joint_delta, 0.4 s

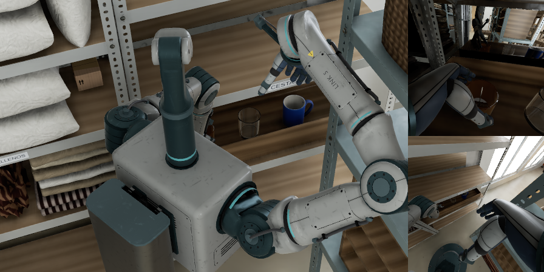R joints 154 47 79 115 102 97 -134, 337 -19 1243, -28 32 -91, 96 7 -27, 93, tips 15 -10 122, 21 103 119, 4 105 123, -13 105 119, -28 102 98. L joints 80 6 -16 77 22 51 55, 537 450 620, 68 1 -73, -4 -100 -5, 93, tips 15 10 122, 21 -103 119, 4 -105 123, -13 -106 119, -28 -102 98. Torso joints 788. Camera -529 -665 2187, 48 50 -72, 68 -73 -5

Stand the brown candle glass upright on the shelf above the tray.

Rt500500500 L486511508467507471493500
